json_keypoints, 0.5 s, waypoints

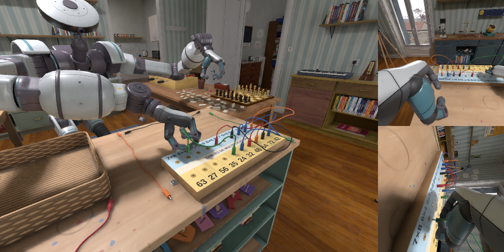R 912 -76 71, 67 -37 -65, 54 84 8, 0, tips 24 43 133, 27 69 136, 9 56 78. L 761 332 223, 1 -47 -88, -100 -3 1, 11, tips 24 -36 134, 26 -81 135, 9 -54 93. Camera 1193 -467 372, -53 74 -41, 82 58 -2
{"right": {"points": [832.4, -31.6, 148.1, 907.0, -84.7, 69.9, 917.9, -68.0, 71.5], "thumb": [24.1, 42.8, 133.4], "index": [27.2, 68.8, 135.8], "middle": [8.9, 56.0, 78.1]}, "left": {"points": [760.3, 389.1, 329.0, 745.6, 331.6, 223.5, 776.8, 332.6, 223.3], "thumb": [24.0, -35.7, 133.5], "index": [25.9, -80.6, 135.2], "middle": [8.6, -54.1, 93.3]}}

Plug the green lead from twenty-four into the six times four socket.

{"right": {"points": [831.3, -30.0, 143.7, 905.4, -82.6, 64.8, 916.3, -65.9, 66.4], "thumb": [24.3, 47.2, 131.5], "index": [28.0, 63.3, 132.5], "middle": [8.8, 56.0, 78.0]}, "left": {"points": [760.3, 389.1, 328.9, 745.5, 331.6, 223.4, 776.9, 332.6, 223.2], "index": [25.6, -80.7, 135.0], "middle": [8.6, -54.1, 93.5]}}
